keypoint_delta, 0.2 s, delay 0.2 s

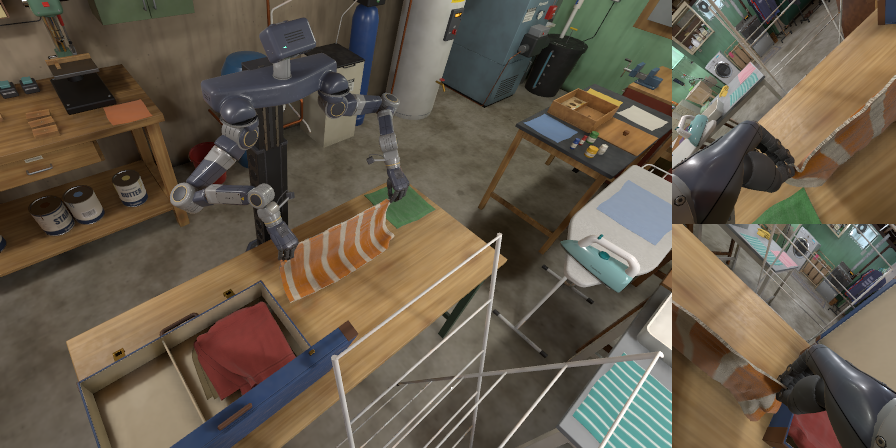R -81 1020 789, 0 100 0, 72 0 -69, 0, tips 12 41 124, 22 49 125, 1 51 126, -13 47 122, -28 49 109. L 326 1021 1109, 0 100 0, -51 0 86, 0, tips 15 -39 124, 22 -53 126, 5 -49 127, -13 -47 122, -27 -49 109. Base. Camera 1235, 6 73 68, 100 -9 0

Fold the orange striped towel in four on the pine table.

R483529521499499500499500500t509538478i495477489m504487493r500500500l500501500 L483528521500500500500501500t505462478i497523488m500514492r500499500l500499500 B500500500
